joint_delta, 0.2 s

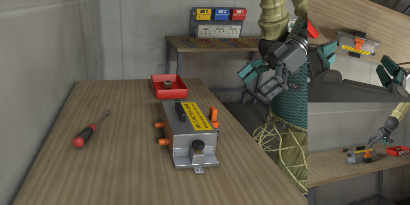R joints 154 0 55 123 -83 -62 126, 589 106 172, 67 -22 -71, 32 95 1, 112. Torso joints 493. Base. Camera 1116 522 409, -40 -80 -44, -90 44 2

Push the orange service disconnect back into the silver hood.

done
